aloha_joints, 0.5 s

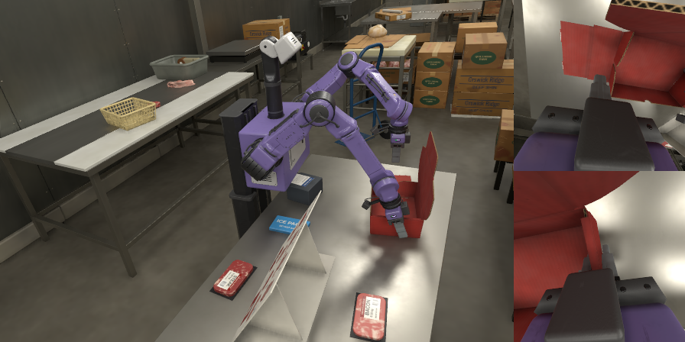R joints 138 -8 8 105 -4 -14 15, 549 -157 19, 34 3 -94, 12 -99 1, 13. L joints 136 27 44 101 -29 -80 79, 491 134 150, 0 1 -100, 12 -99 -1, 0. Torso joints 676. Base. Camera 571 -1236 883, -40 77 -49, 91 40 -12
[2.378, 0.465, 0.773, 1.767, -0.498, -1.390, 1.379, 0.00, 2.402, -0.141, 0.142, 1.840, -0.067, -0.245, 0.265, 0.14, 0.676, 0.000, 0.000, 0.000]

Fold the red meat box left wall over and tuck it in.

[2.445, 0.721, 0.613, 1.888, -0.659, -1.431, 1.285, 0.00, 2.368, -0.155, 0.133, 1.831, -0.076, -0.197, 0.260, 0.04, 0.675, 0.000, 0.000, 0.000]
